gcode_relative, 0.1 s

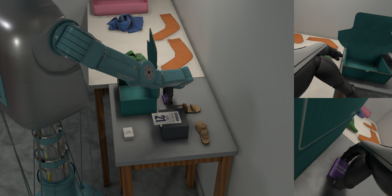R 542 -180 16, -10 9 -99, 57 82 2, 56, tips 15 10 125, 21 80 125, 4 81 125. L 360 142 200, -13 -73 -67, -99 17 0, 96, tips 15 12 123, 21 -106 124, 4 -106 125. Base. Camera -546 -1157 1119, 56 57 -60, 72 -70 0

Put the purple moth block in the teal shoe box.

T1 G91 G1 X0.0 Y0.0 Z0.0 A0.0 B0.0 C0.0 S40.8
